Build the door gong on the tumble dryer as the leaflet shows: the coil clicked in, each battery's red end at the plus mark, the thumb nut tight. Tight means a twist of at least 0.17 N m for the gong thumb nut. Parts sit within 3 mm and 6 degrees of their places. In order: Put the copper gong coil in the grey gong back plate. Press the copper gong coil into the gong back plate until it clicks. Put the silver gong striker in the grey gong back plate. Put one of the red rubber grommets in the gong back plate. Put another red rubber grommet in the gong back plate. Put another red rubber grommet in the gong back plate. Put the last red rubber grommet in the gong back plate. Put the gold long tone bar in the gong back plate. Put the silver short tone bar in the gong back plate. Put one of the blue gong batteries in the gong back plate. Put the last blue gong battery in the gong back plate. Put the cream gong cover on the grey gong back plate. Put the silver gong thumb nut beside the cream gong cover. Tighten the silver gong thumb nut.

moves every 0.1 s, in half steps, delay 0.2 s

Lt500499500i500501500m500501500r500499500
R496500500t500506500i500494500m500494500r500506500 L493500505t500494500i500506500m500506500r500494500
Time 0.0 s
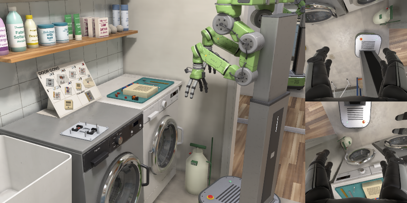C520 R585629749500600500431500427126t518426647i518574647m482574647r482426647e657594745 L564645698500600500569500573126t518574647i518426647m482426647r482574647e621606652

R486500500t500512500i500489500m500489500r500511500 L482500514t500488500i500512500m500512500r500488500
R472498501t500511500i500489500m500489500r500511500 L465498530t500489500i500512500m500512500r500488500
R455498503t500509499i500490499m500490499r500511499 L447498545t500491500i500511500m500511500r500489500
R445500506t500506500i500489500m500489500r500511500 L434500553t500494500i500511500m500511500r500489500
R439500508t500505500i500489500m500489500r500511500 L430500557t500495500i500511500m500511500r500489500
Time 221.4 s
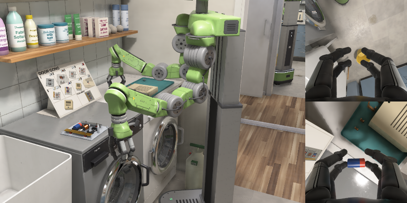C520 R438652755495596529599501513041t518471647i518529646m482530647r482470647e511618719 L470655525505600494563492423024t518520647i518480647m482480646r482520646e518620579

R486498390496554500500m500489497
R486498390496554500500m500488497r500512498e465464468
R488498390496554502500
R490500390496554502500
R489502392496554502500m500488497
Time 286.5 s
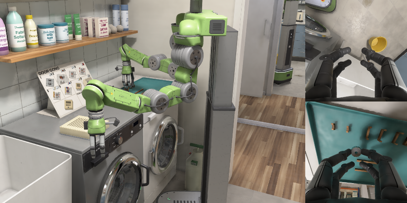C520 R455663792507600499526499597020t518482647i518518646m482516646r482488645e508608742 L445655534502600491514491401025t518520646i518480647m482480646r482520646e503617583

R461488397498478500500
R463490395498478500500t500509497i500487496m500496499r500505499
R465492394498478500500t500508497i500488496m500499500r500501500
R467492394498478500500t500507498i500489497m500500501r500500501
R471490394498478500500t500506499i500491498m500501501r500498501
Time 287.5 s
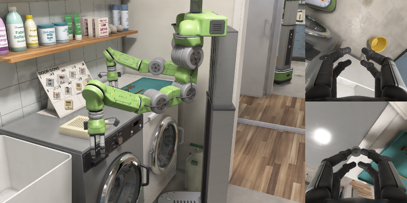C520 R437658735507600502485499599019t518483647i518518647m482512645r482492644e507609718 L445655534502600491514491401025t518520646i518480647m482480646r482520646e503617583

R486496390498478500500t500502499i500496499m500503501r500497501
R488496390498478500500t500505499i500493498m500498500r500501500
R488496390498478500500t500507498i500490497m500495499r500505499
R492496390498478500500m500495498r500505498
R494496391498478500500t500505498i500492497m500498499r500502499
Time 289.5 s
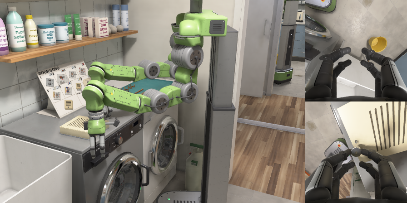C520 R434658636505600506426500567020t518483647i518518647m482515646r482489645e495604676 L445655533502600491514491401025t518520646i518480647m482480646r482520646e503617583

Rt500503499i500495499m500502501r500498501
Ri500496499m500503501r500497501
Rm500503501
Rt500503499i500496499r500498501
hold
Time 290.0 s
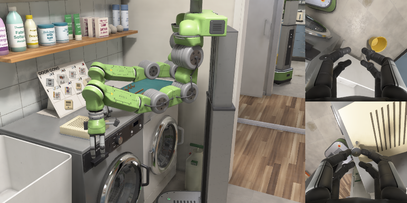C520 R434658635505600505426500567020t518483647i518518647m482515646r482489645e495604676 L445655533502600491514491401025t518520646i518480647m482480646r482520646e503617583

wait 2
Rt500502499m500501500
R504498504i500497499
hold
Rt500505499i500494498m500498500r500502499
Rt500507498i500491497m500495499r500505498
Ri500490497m500494499r500506498
Rt500505498i500493497m500498499r500502499
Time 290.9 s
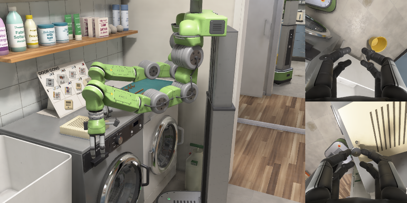C520 R434658635505600505426500567020t518482647i518519647m482516646r482488646e495604676 L445655533502600491514491401025t518520646i518480647m482480646r482520646e503617583

R496502498t500503499i500494498m500501500r500499500
R491504493i500495499m500503501r500497501
R489506491t500503499i500496499m500503501r500497501
R489506491m500503501r500497501
R494504495t500502499i500496499
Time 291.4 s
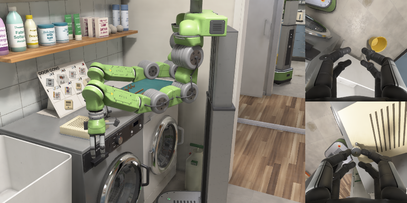C520 R433659634505600505426500567020t518483647i518518647m482513645r482491645e493604675 L445655533502600491514491401025t518520646i518480647m482480646r482520646e503617583

R500502500r500498501
R502504502m500501500
R504504502t500504499i500494498m500499500r500501500
R504504502t500505499i500493498m500498499r500503499
R502508502m500497499
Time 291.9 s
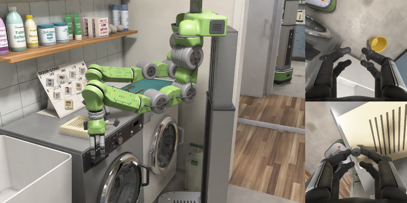C520 R431660633505600505426500567020t518482647i518519647m482516646r482488646e492604674 L445655533502600491514491401025t518520646i518480647m482480646r482520646e503617583

R502510502m500499499r500501499
R502508502t500504498i500495498
Rt500503499m500502501r500498501
R502502502i500496499
Rt500504499i500495499m500500501r500500501
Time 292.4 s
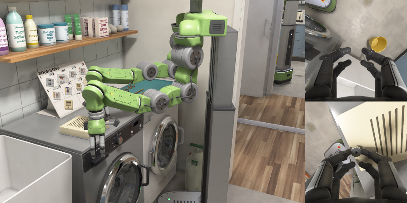C520 R431663633505600505426500567019t518483647i518518647m482514645r482490645e492605674 L445655533502600491514491401025t518520646i518480647m482480646r482520646e503617583

R502500502r500501500
R502500502500502500500t500503499i500496499m500501500r500500499
R504500500500520500500r500499500
R506500499500546500500r500498500
R507500495500578500500i500497499
R507500489500604500500i500496499
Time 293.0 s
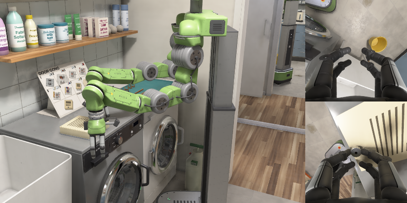C520 R431663633505600505427500569020t518483647i518518647m482515646r482489645e492606674 L445655533502600491514491401025t518520646i518480647m482480646r482520646e503617583

R505500487500614500500t500505498i500495498m500498499r500502499
R503498486500616500500t500506498i500493498m500496499r500504499
R500498486500618500500t500507498i500492498m500495499r500505499
R495498487500618500500t500508497i500490497m500495498r500505498
R493498489500618500500t501507498i500491498m500497499r500503499
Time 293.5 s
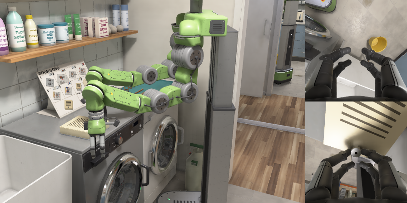C520 R433663629507600499513500599019t518483647i518518646m482515645r482489645e491611674 L445655533502600491514491401025t518520646i518480647m482480646r482520646e503617583

R491498491500618500500t501505498i500493498m500501500r500499500
R488498495500618502500i500494498m500503501r500497501
R486500499500618502500t500504499i500495499m500504502r500496502
R486498500500618500500t500503499i500496499m500504501r500496501
R485498504500618500500m500503501r500497501
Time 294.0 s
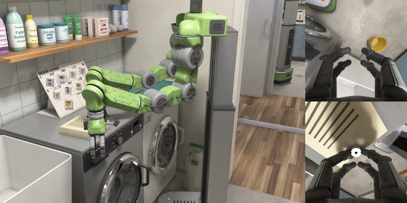C520 R430663626502600494594500534019t519483647i518518647m482512644r482492644e491617673 L445655533502600491514491401025t518520646i518480647m482480646r482520646e503617583

R487500509500618500500i500496499
R489498511498618502500i500497499
R490498515500618502500i500496499
R494498515500618500500t500504499i500495499m500499500r500501500
R496498518500618500500
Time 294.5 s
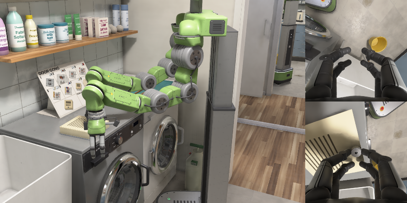C520 R425663626495600495573500432020t518483647i518518647m482515646r482488646e490621672 L445655533502600491514491401025t518520646i518480647m482480646r482520646e503617583

R500498518500618500500i500494498
R504500519500616500500i500495499
R506500517500616500500t500503499m500501500r500499500
R510498517500618500500i500496499
R512498515500618500500i500497499m500502500
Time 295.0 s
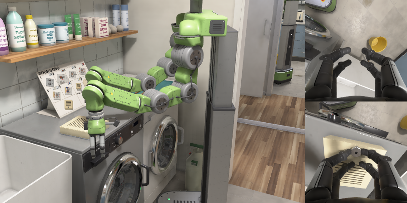C520 R424663631493600502474500403020t518483647i518518647m482515646r482489646e489622672 L445655533502600491514491401025t518520646i518480647m482480646r482520646e503617583

R515498512500618500500t500503499r500499500
R517498508500614500500
R515498506500596500500
R512498503500570500500t500505498i500495498m500498499r500502499
R508498503500540500500t500506498i500494498m500497499r500503499
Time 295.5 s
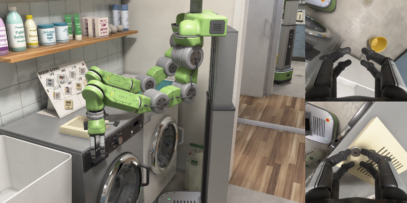C520 R427663634499600507402500478020t518482647i518518647m482516646r482488646e489623672 L445655533502600491514491401025t518520646i518480647m482480646r482520646e503617583

Ri500493498m500496499r500504499
Rt500508498i500491497m500494499r500505499
Rm500496499
Rt500506498i500493498m500498500r500501500
Rt500502499i500498499m500502500r500499500
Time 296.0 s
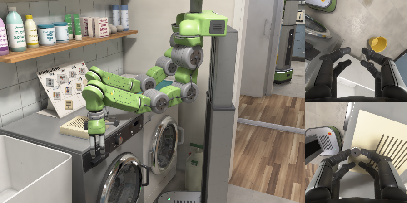C520 R429663634501600507401500512019t518482647i518518647m482513645r482492645e489623672 L445655533502600491514491401025t518520646i518480647m482480646r482520646e503617583

Rt500499500i500501500m500503501r500497501
Rt500499500m500504501r500497501
Rt500498500i500502500m500504500r500496500
Rt500498500i500503500m500504500r500496500
Rt500495499i500505500m500506500r500492500
Rm500507501r500489501
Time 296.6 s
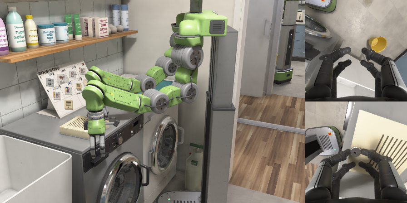C520 R429663634501600507401500511022t518481648i518519647m482514645r482491645e489623672 L445655533502600491514491401025t518520646i518480647m482480646r482520646e503617583

Rm500506501r500490501
Rm500504501r500493501
Rm500503501r500496501
Rt500501500
hold
